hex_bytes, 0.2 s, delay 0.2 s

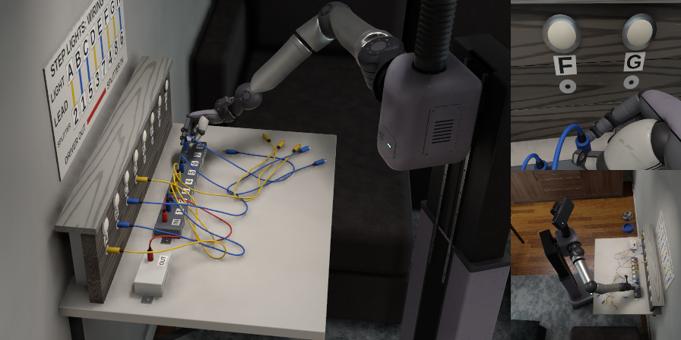R -161 1123 1759, -43 67 -60, -81 0 59, 3, tips 11 27 105, 13 48 106, 6 37 55, -8 35 49. Base. Camera 1213, 1 57 82, 100 -2 0

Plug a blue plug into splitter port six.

7DA80781E7DD81E828FFF800800800800800800800800800800800800800800800
